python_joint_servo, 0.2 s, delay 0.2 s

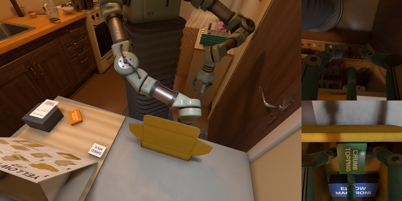R joints 58 10 -73 50 86 -92 139, 583 -109 27, 0 0 -100, 29 -96 0, 57, tips 0 -37 146, 32 18 146, -31 17 146. L joints 59 40 -91 116 -151 98 130, 381 170 82, 0 0 -100, 14 99 0, 41, tips 0 29 146, 24 -14 147, -25 -15 147. Torso joints 486. Base. Camera 819 -387 649, -62 32 -72, 43 90 3
right.servo_j([1.006, 0.180, -1.276, 0.869, 1.507, -1.607, 2.419])
right.gripper.move(0.057)
right.move_thumb(0.000, -0.037, 0.146)
right.move_index(0.032, 0.018, 0.146)
right.move_middle(-0.031, 0.017, 0.146)
left.servo_j([1.028, 0.706, -1.594, 2.025, -2.638, 1.707, 2.271])
left.gripper.move(0.041)
left.move_thumb(0.000, 0.029, 0.146)
left.move_index(0.024, -0.014, 0.147)
left.move_middle(-0.025, -0.015, 0.147)
torso.move(0.486)
base.move(0.000, 0.000, 0.000)

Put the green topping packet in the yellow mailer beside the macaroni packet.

right.servo_j([0.997, 0.171, -1.277, 0.848, 1.491, -1.585, 2.402])
right.gripper.move(0.065)
right.move_thumb(0.000, -0.041, 0.147)
right.move_index(0.036, 0.020, 0.147)
right.move_middle(-0.036, 0.020, 0.147)
left.gripper.move(0.042)
left.move_index(0.025, -0.014, 0.147)
left.move_middle(-0.026, -0.015, 0.147)
